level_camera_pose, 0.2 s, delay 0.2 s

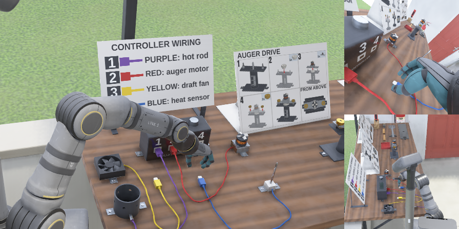R 178 911 1046, -5 98 20, 97 0 24, 28, tips 13 19 105, 17 60 105, 3 60 105. Base. Camera 976, 6 57 82, 99 -11 0
R544728511495598520597500524028t500500500i500500500m500500500 B500500500

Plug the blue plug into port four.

R551732504495598520597500524028m499500500
